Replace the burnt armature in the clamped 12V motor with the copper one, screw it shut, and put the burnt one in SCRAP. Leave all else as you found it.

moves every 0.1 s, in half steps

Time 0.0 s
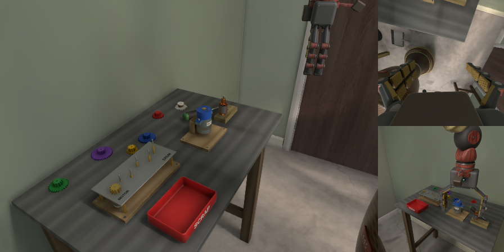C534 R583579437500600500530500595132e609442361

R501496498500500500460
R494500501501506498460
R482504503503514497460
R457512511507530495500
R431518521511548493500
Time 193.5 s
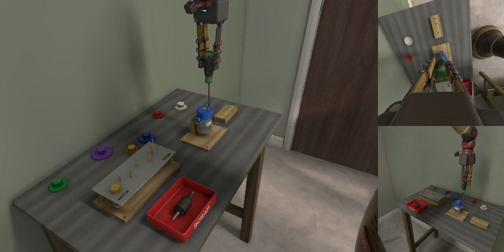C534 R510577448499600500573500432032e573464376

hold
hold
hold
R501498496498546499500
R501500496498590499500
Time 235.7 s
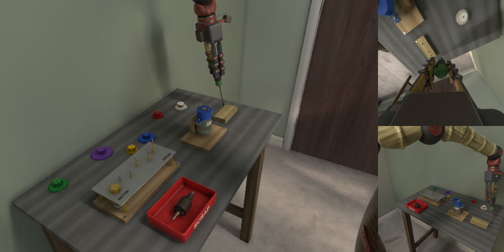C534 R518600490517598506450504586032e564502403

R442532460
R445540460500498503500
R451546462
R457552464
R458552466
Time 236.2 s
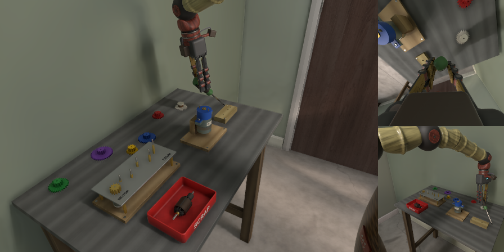C534 R505610482517598506449503586032e556509400

R461554468
R467558471
R472562474
R479564478
R484564482
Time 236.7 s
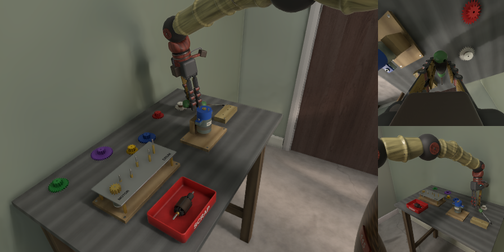C534 R496627475517598506449504586033e551520398

R490550487
R495536491
R499518494
R502512494
hold
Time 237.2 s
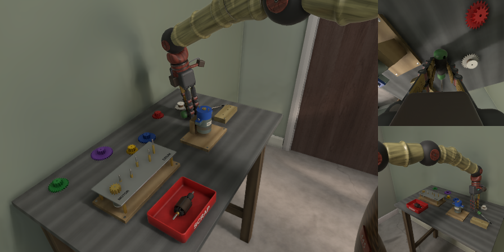C534 R494634474518598507449503586032e549526398

hold
R503506497499500502516
hold
hold
hold
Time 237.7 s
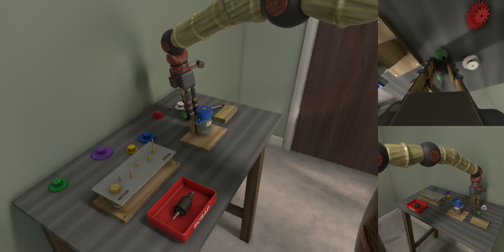C534 R494636474518598506449504586038e549528398

hold
R504490495
hold
hold
R501490498
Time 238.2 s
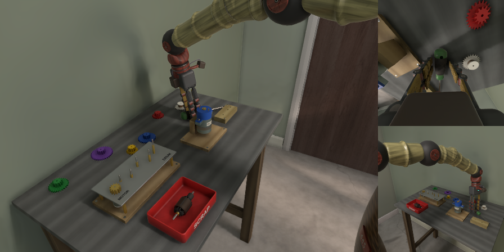C534 R494635474517598506449503586048e549526398

R501482498
R501462498500500500532
R503438497
R501412496
R501390496
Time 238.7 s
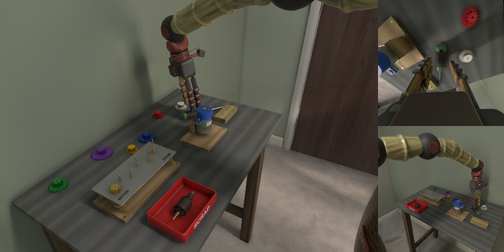C534 R494622474517598506449503586053e550519398

R499374494
R498364496
R498368496
R498380496
R498406496
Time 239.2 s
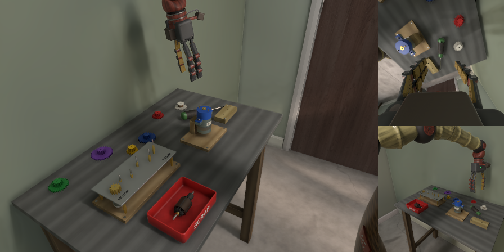C534 R493591474516598506449503586080e553502394

R501436496
R503464497
R503482497
hold
hold
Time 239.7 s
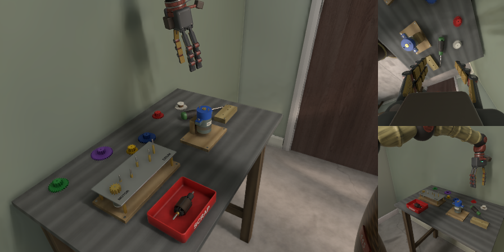C534 R493585474517598506449503586080e553499394

hold
hold
hold
hold
hold
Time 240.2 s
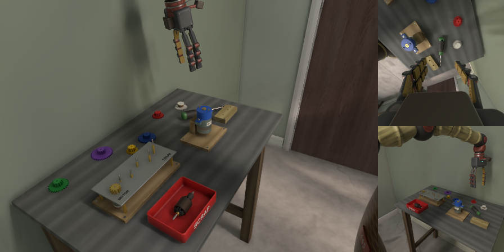C534 R493585474517598506449503586080e553499394

done
